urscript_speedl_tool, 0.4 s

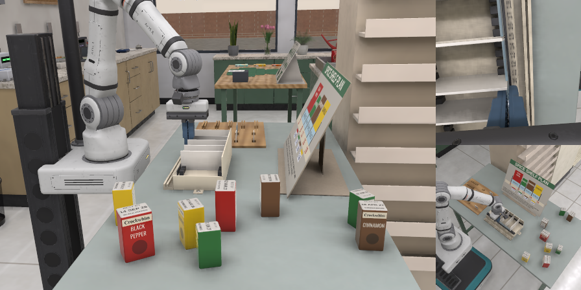R -90 341 1119, 0 100 0, -99 0 11, 2. Base. Camera 418, -1 30 95, 100 2 0

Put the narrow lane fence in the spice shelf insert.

speedl(in_tool([0.000, 0.001, 0.018, 0.00, 0.00, 0.00]), a=5)
rq_move(255)
set_base([0.000, 0.000, 0.000])
